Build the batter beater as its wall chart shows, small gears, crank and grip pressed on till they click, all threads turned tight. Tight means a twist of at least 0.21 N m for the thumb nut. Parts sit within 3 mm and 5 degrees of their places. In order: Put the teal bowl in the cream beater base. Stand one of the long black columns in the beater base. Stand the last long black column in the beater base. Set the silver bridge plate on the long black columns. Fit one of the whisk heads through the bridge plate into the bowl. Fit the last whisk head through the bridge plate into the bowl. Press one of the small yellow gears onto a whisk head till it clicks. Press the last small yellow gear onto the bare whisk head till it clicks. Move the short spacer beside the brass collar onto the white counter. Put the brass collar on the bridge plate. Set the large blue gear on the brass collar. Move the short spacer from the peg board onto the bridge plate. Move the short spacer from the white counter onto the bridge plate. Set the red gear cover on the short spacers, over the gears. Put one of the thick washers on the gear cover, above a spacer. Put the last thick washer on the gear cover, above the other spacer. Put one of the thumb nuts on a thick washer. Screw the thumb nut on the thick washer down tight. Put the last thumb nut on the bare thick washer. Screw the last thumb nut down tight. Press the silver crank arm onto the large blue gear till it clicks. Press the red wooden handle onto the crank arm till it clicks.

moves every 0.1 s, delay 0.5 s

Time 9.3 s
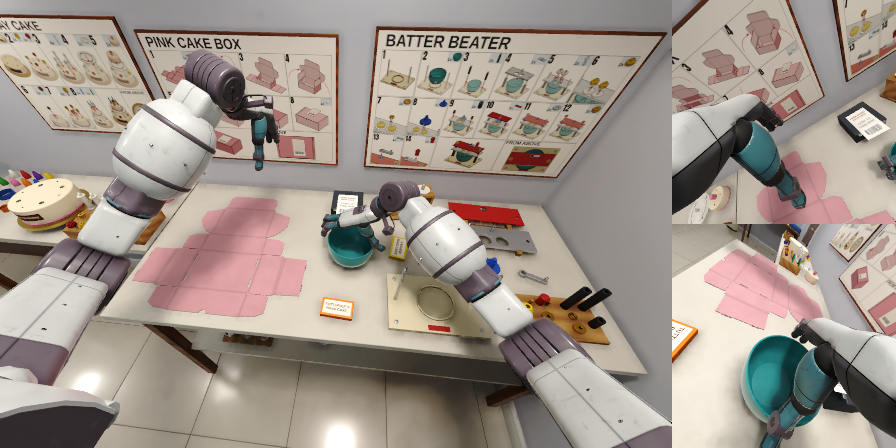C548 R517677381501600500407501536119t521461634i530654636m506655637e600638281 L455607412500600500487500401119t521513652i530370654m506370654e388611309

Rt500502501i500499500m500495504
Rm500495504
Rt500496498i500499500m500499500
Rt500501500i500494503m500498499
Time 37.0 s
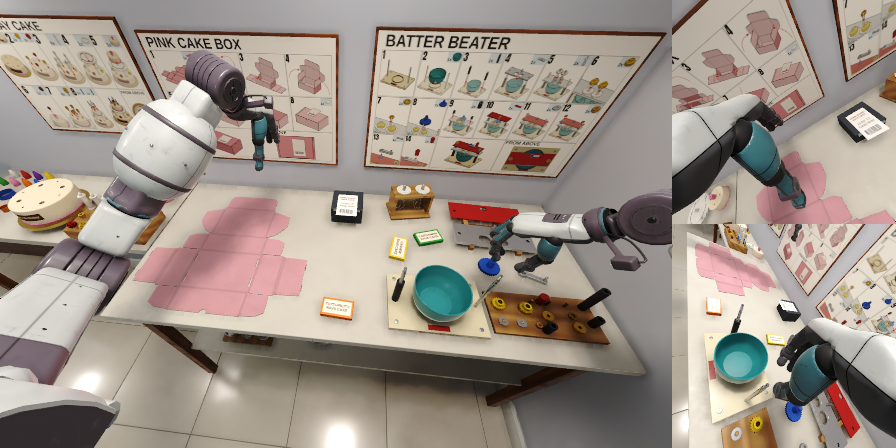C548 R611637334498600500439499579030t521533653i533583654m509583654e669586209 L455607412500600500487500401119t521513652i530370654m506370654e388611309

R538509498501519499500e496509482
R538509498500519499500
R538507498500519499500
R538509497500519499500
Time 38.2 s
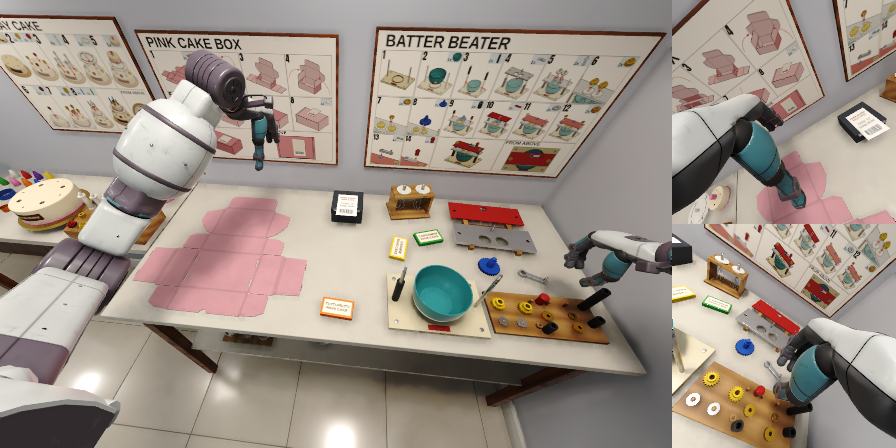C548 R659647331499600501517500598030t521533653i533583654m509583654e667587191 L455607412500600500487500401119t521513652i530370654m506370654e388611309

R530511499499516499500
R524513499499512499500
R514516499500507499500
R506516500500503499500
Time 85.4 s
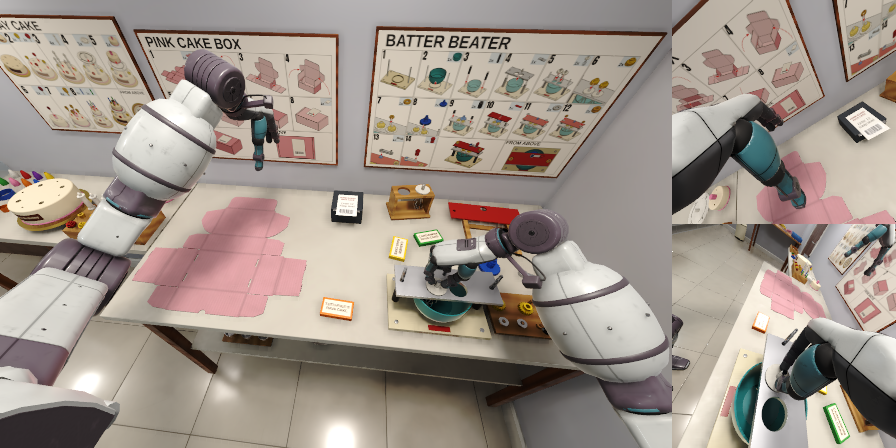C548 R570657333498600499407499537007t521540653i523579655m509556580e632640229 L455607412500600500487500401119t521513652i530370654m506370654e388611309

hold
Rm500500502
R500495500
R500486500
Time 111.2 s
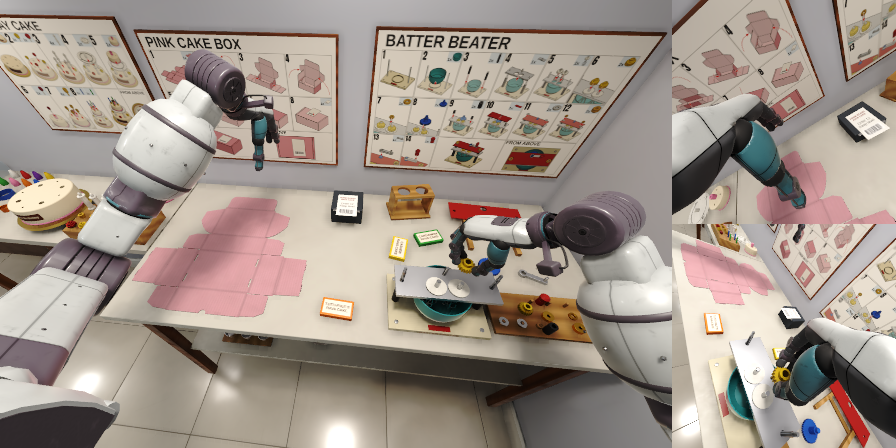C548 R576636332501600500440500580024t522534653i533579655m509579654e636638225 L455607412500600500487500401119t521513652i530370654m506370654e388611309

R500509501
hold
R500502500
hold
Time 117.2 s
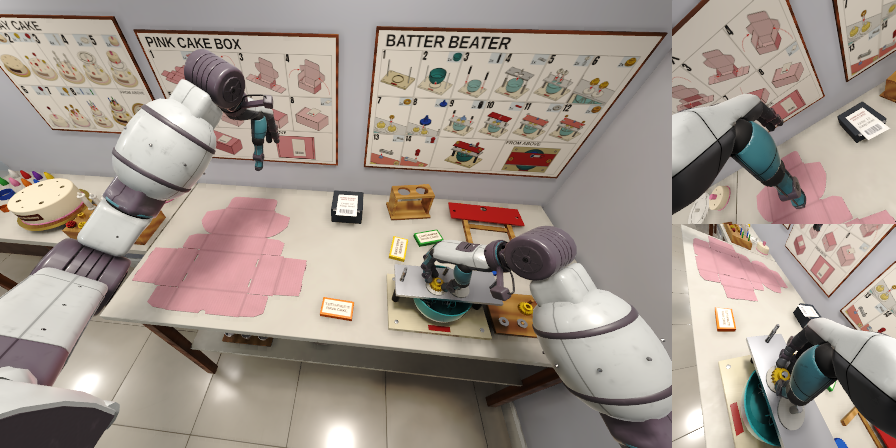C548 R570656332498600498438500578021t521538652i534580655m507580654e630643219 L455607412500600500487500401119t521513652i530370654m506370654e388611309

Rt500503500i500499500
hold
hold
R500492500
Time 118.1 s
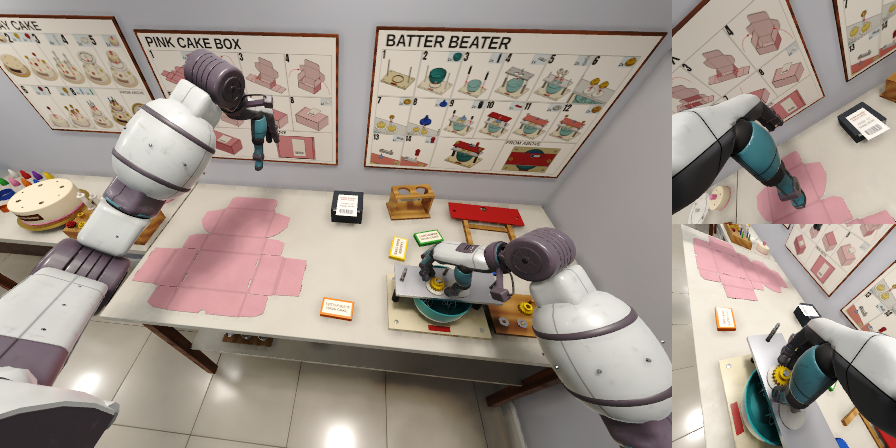C548 R570657332498600498438500578041t521527653i533588655m509588654e630643218 L455607412500600500487500401119t521513652i530370654m506370654e388611309

R532481498500507500500
R544488497500510500500e513489482
R552494498500512500500e512491477
R554498498500513499500e511491475
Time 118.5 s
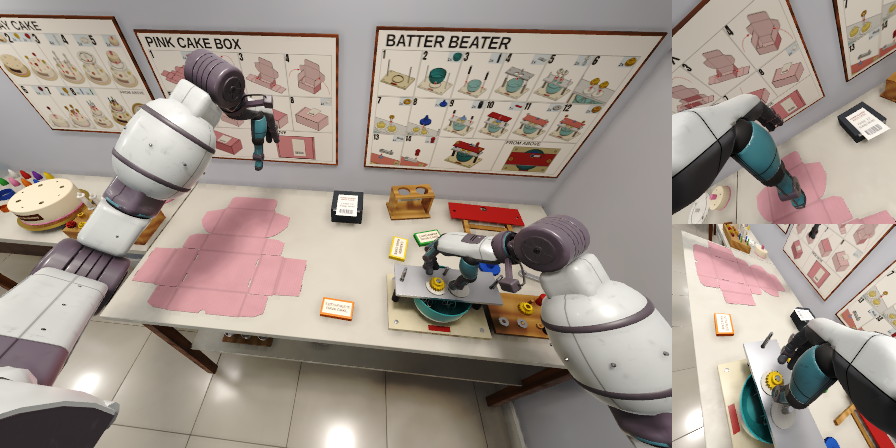C548 R571646332498600498438500579041t521527653i533588655m509588654e633640223 L455607412500600500487500401119t521513652i530370654m506370654e388611309

R554501497500513499500e509492476
R554498498500512499500e507493479
R554499497500512499500
R554499498500512498500
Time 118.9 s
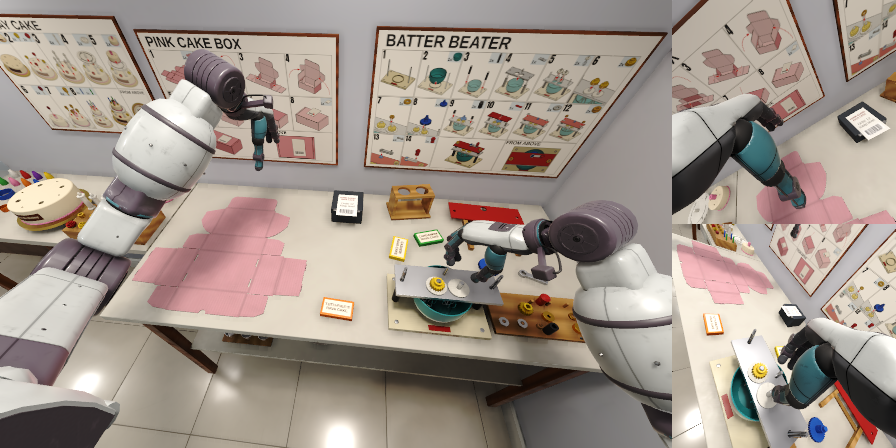C548 R586638332498600499448500585041t521527653i533588655m509588654e638636217 L455607412500600500487500401119t521513652i530370654m506370654e388611309

R554502497500513498500
R553504498500512498500
R547512498500511498500e497502488
R540521499500509499500
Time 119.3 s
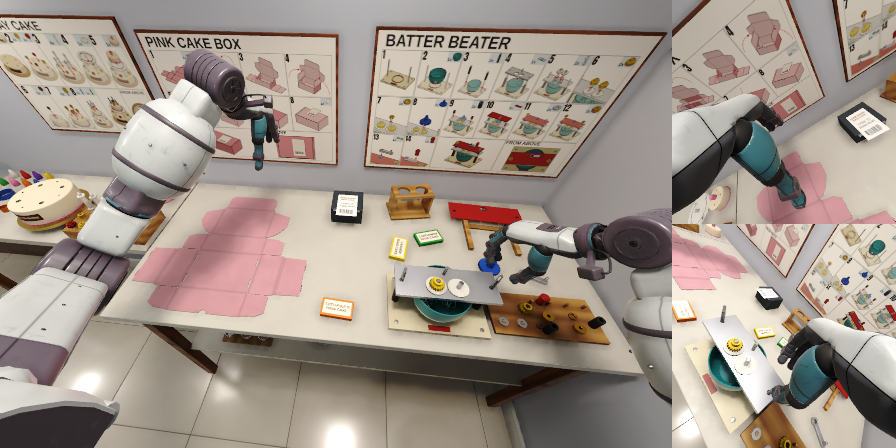C548 R609638330498600499464500593041t521527653i533588655m509588654e641633208 L455607412500600500487500401119t521513652i530370654m506370654e388611309

R528530499500507499500
R518535499
R508539499500502499500
R503540500
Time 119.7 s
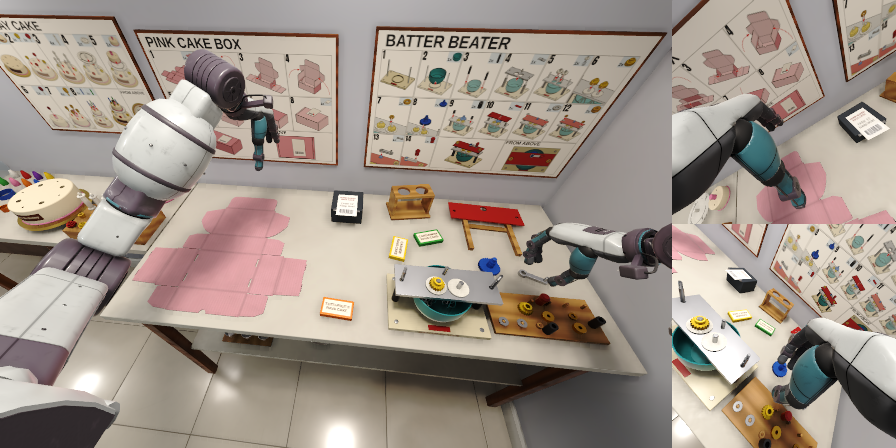C548 R631639329499600500481500598041t521527653i533588655m509588654e642631202 L455607412500600500487500401119t521513652i530370654m506370654e388611309

R500540500
R499540500
R500537500
R500531500e487511496
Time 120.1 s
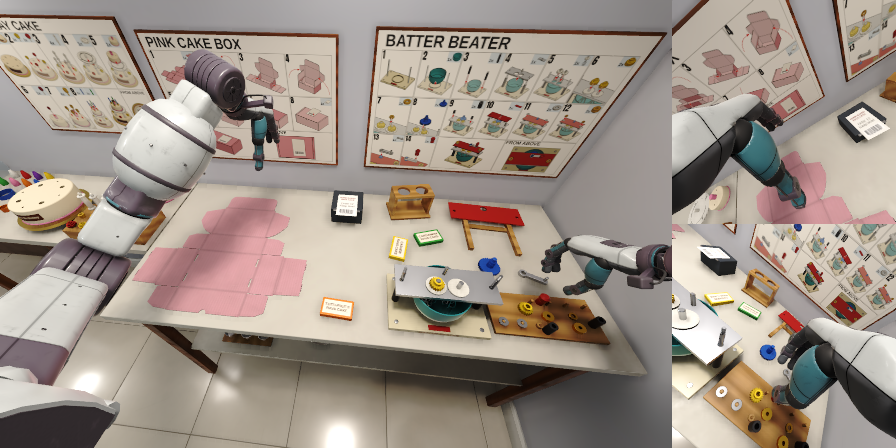C548 R642652329499600499489500599041t521527653i533588655m509588654e638635198 L455607412500600500487500401119t521513652i530370654m506370654e388611309

R500524500
R499518500
R500512500
R500508500
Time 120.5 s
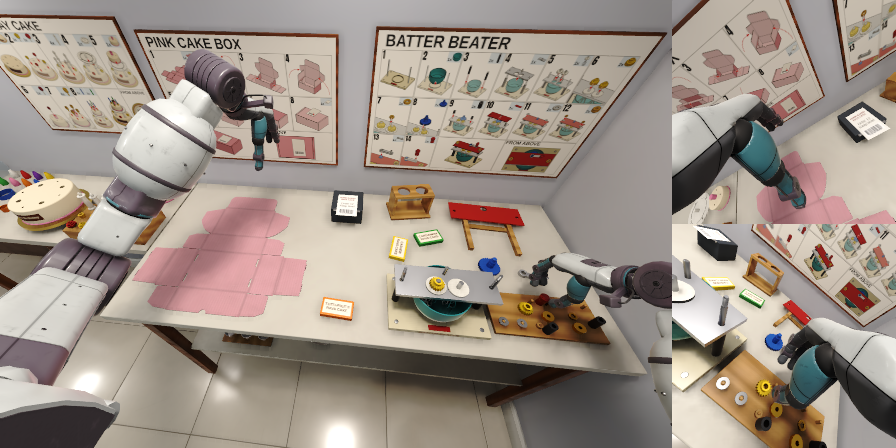C548 R643668329500600499490501600041t521527653i533588655m509588654e633639195 L455607412500600500487500401119t521513652i530370654m506370654e388611309

R500504500
hold
hold
R500500500
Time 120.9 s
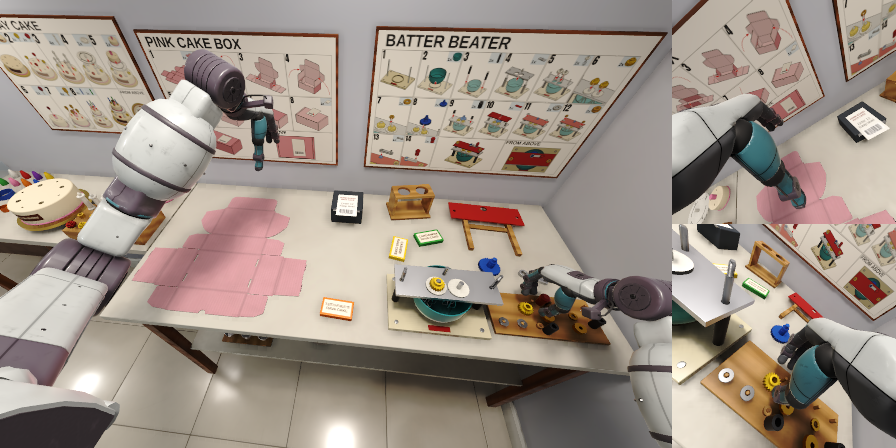C548 R642678329500600500490500600041t521527653i533588655m509588654e630642194 L455607412500600500487500401119t521513652i530370654m506370654e388611309

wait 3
R500507501
R500515501
R500519500
R500517500501500499500
R500513500
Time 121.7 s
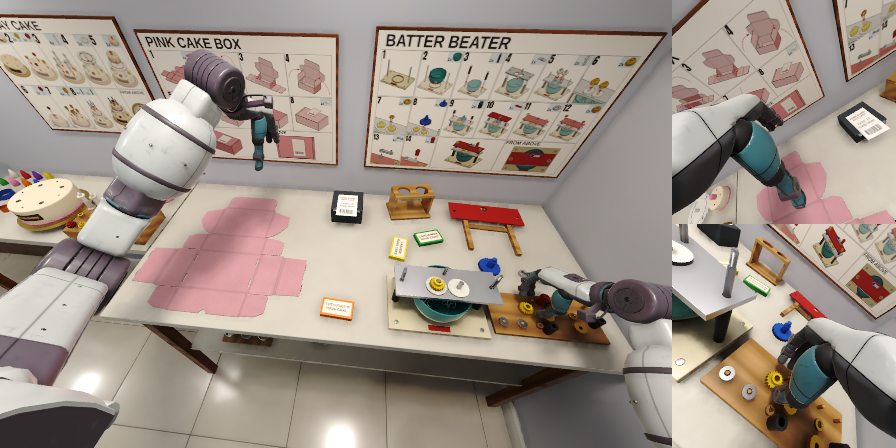C548 R642679329500600500490500600041t521527653i533588655m509588654e629642194 L455607412500600500487500401119t521513652i530370654m506370654e388611309

R500509500
hold
hold
R500503500
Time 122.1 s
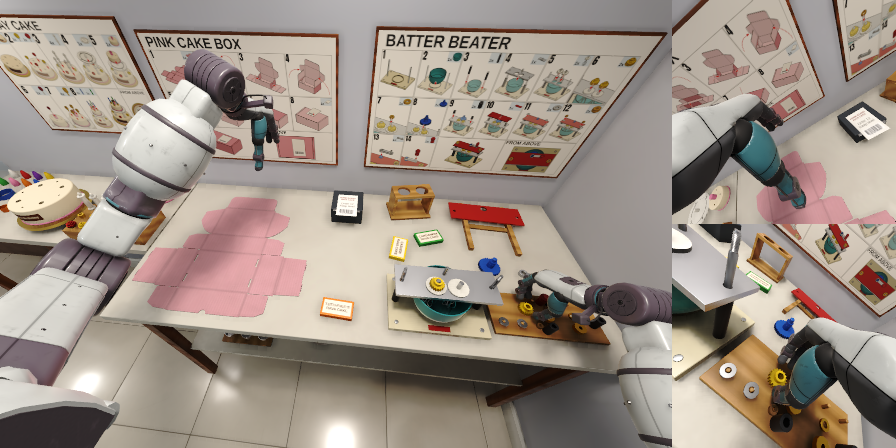C548 R643685329500600500490500600041t521527653i533588655m509588654e627644193 L455607412500600500487500401119t521513652i530370654m506370654e388611309

hold
hold
R500501500i500501500
Rt500501500i500498500m500499500
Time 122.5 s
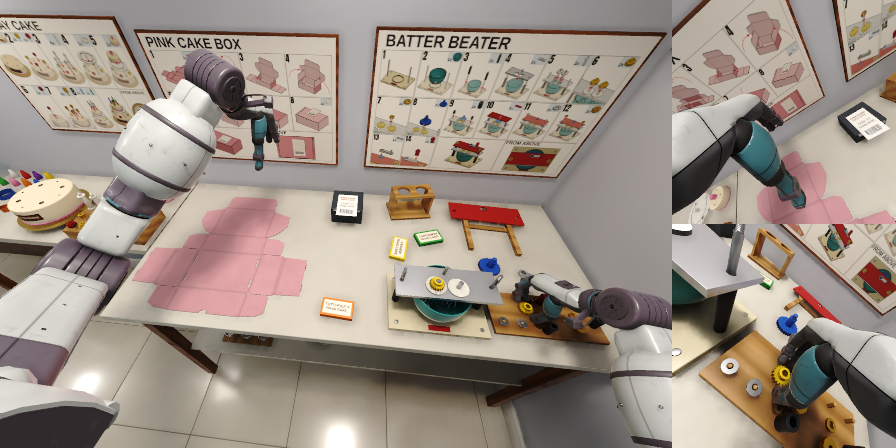C548 R643688329501600500490500600040t521527653i533588655m509588654e627644194 L455607412500600500487500401119t521513652i530370654m506370654e388611309

R500500500t500504500i500495500m500496500
hold
Rt500505500i500495500m500496500
Rt500504500i500495500m500496500
Rt500504500i500495500m500496500
Rt500501500i500499500m500496500
Rt500499500m500495500
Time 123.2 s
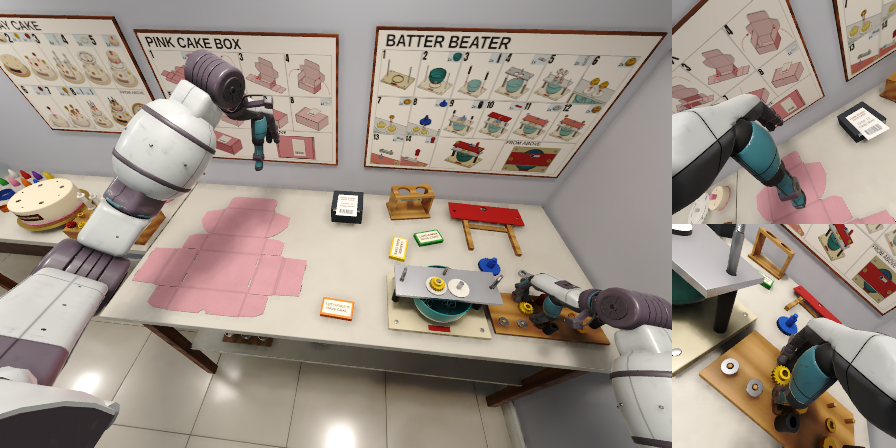C548 R642687329501600500490500600036t521529653i533585655m509586654e627644193 L455607412500600500487500401119t521513652i530370654m506370654e388611309

Rm500495500
Rt501504499i500497499m500500499
Rt501511498i500495499m500498499
Rt501516497i499493498m500496498
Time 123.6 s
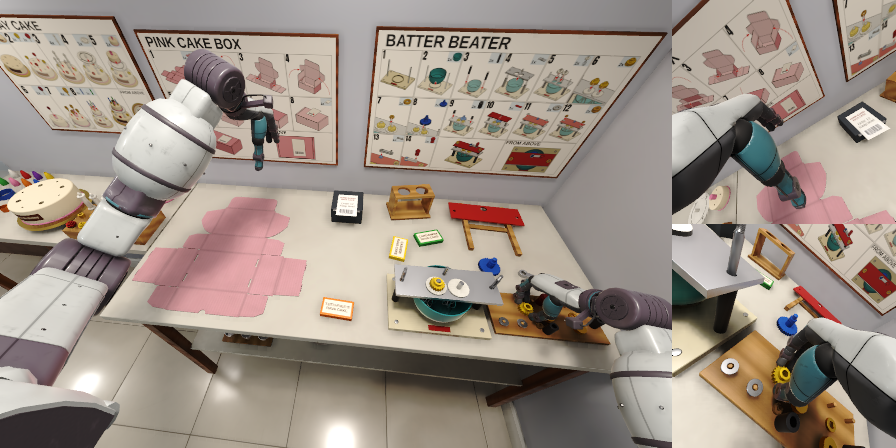C548 R642687329501600500490500600029t521532653i534581655m509581654e627644193 L455607412500600500487500401119t521513652i530370654m506370654e388611309

Ri499492498m500494498
Rt502514497
Ri499491498m499493498
hold
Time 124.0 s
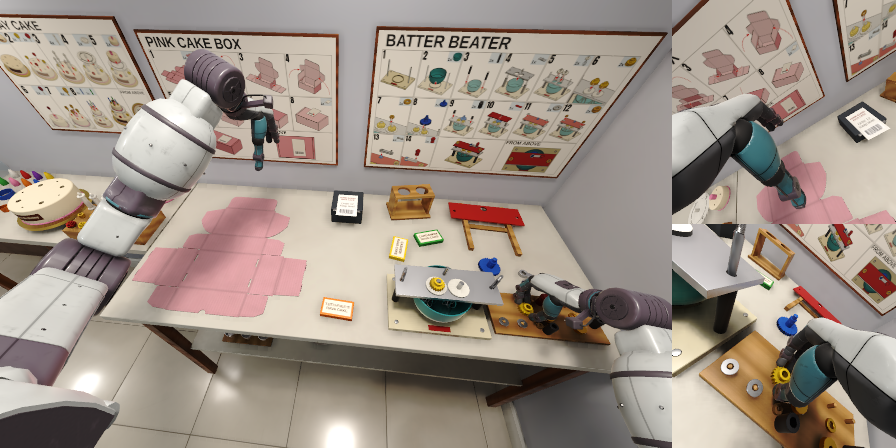C548 R642687329501600500490500600028t521532653i534580655m509580654e627644193 L455607412500600500487500401119t521513652i530370654m506370654e388611309

hold
R500492500
R500482500
R500467500
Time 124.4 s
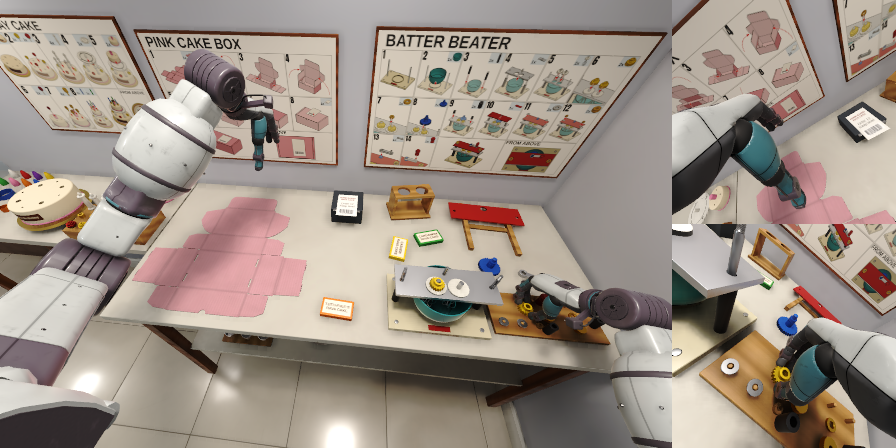C548 R642687329501600500490500600025t521534653i534580655m509579654e627644193 L455607412500600500487500401119t521513652i530370654m506370654e388611309

R500458500e511491504
R500451500e514489507
R500447500e516487508
R499447499
R499446500
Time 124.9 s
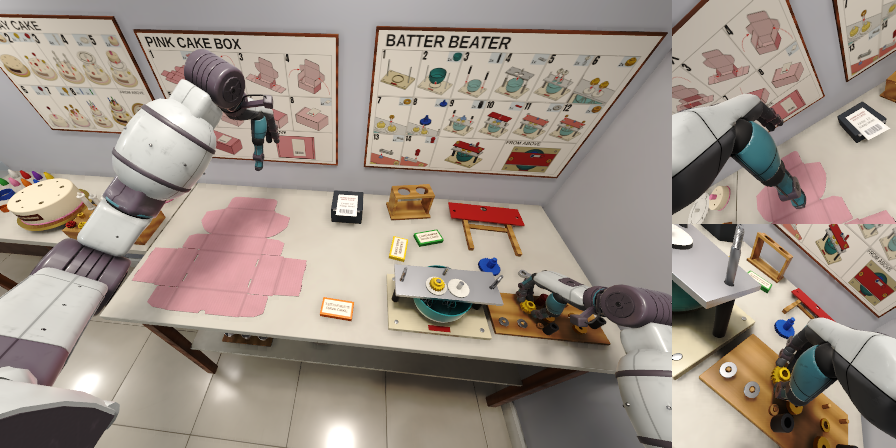C548 R642680329501600501490499600025t521534653i534580655m508578654e629642193 L455607412500600500487500401119t521513652i530370654m506370654e388611309

R493448500499502501500
R486450501499504501500
R472460501500506500500
R460471501500509500500e498505517
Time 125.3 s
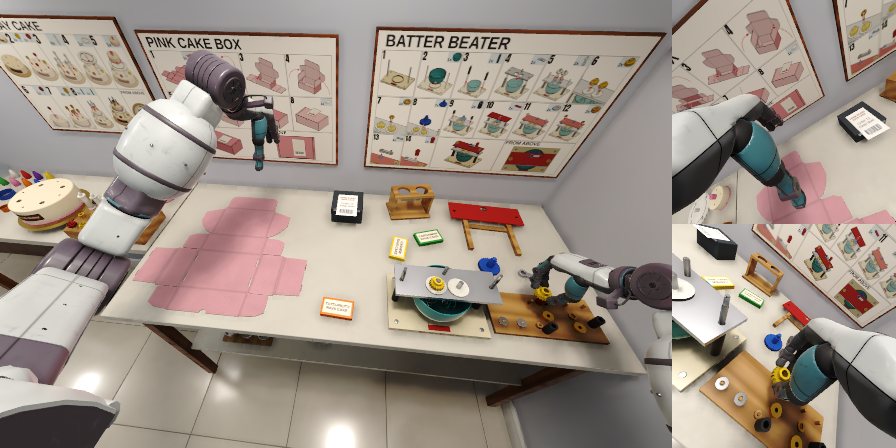C548 R643659329501600501490499600025t521534653i534579655m508578654e636637196 L455607412500600500487500401119t521513652i530370654m506370654e388611309

R451484501500511500500
R448493502500512501500
R447497502500512501500
R446500502499512500500
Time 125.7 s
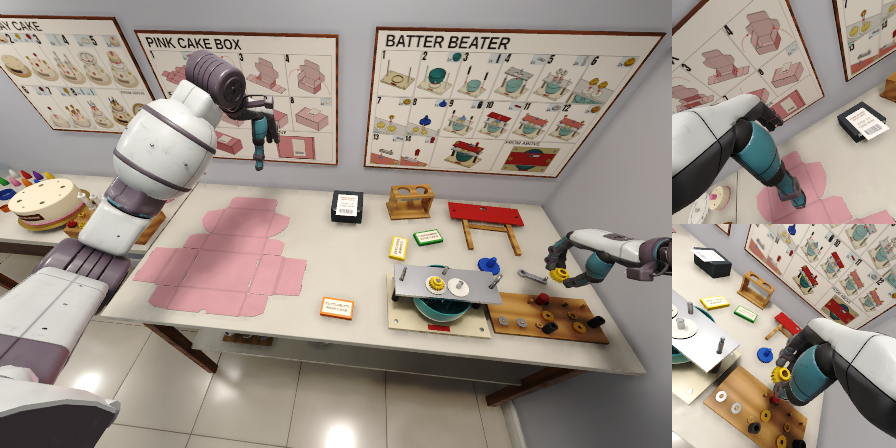C548 R636638330501600501496499600025t521534653i534579655m508578654e641632202 L455607412500600500487500401119t521513652i530370654m506370654e388611309

R446500502499512500500e478519529
R447501502500512500500e474521530
R450507501500511500500
R457516501499509500500
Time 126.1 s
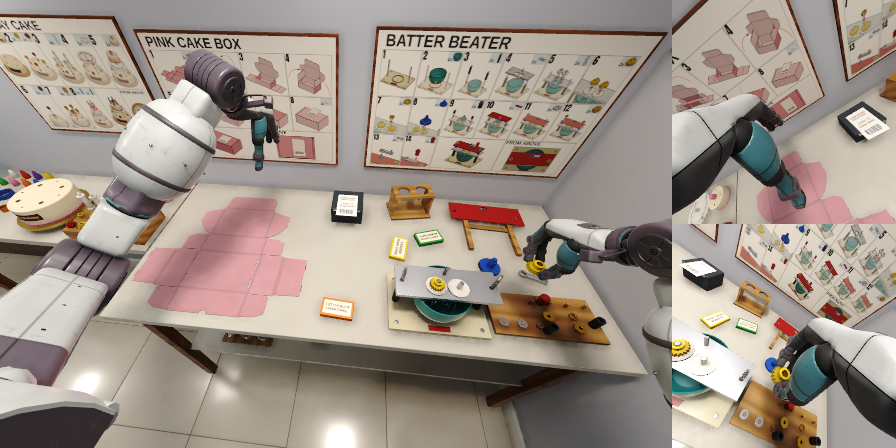C548 R615634330500600501513499599025t521534653i534579655m508578654e637638209 L455607412500600500488500401119t521513652i530370654m506370654e388611309

R471521501500506500500
R484524500500503500500
R493524499
R498518500500501501500
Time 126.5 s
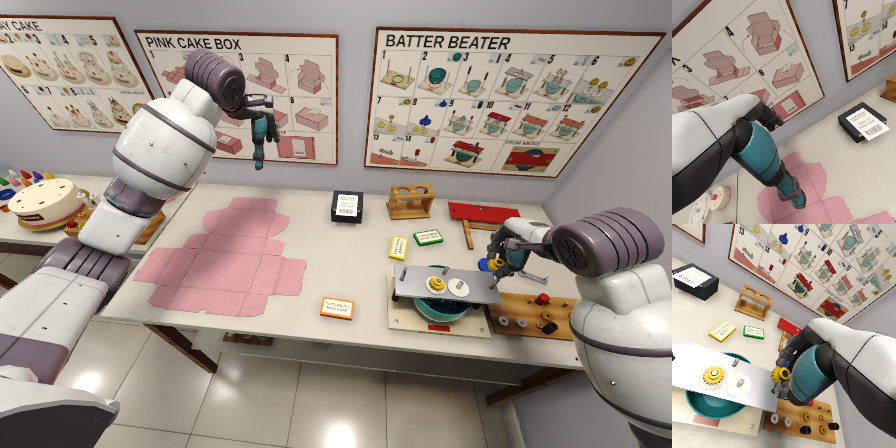C548 R593635331501600500530500595025t521534653i534579655m508578654e627646221 L455607412500600500487500401119t521513652i530370654m506370654e388611309

R500512500
R500508500500500500500
R500504500
hold
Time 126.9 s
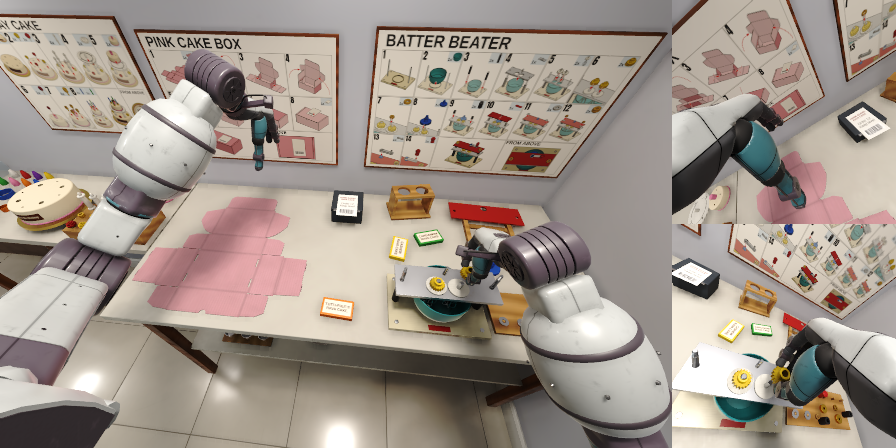C548 R584644331501600500536500593025t521534653i534579655m508578654e620650220 L455607412500600500487500401119t521513652i530370654m506370654e388611309

hold
hold
hold
hold
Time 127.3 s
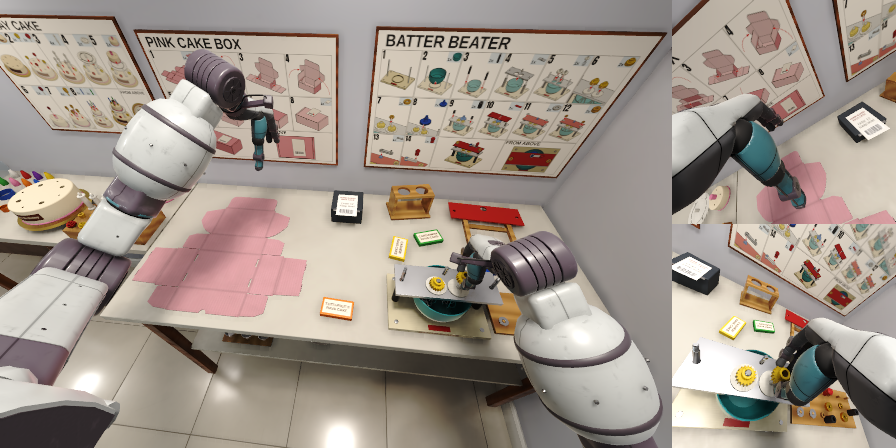C548 R584648331500600500537500593025t521534653i534579655m508578654e619651218 L455607412500600500487500401119t521513652i530370654m506370654e388611309

Rt503514497m500495498
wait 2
R500504501
R501508501
R501510500
R500508500500500501500
R500506500
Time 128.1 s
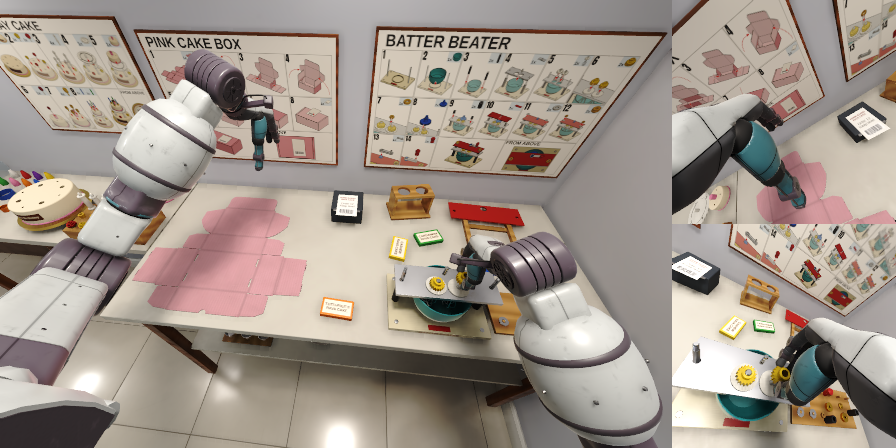C548 R584648331500600500536500593025t521534653i534580655m508578654e619651218 L455607412500600500487500401119t521513652i530370654m506370654e388611309

R500505500
R500504500
hold
Ri498491497
